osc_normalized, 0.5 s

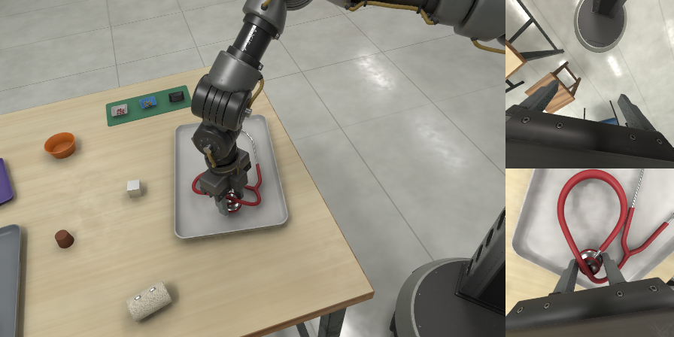R 339 -687 37, -1 0 -100, -99 11 1, 45. L 315 -41 277, 0 0 -100, 0 100 0, 110. Camera 769 -331 747, -56 -38 -74, -49 87 -7

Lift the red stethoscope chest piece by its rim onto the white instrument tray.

[0.001, 0.003, -0.098, 0.000, 0.000, 0.000, 0.38, 0.000, 0.000, 0.000, 0.000, 0.000, 0.000, -1.00]
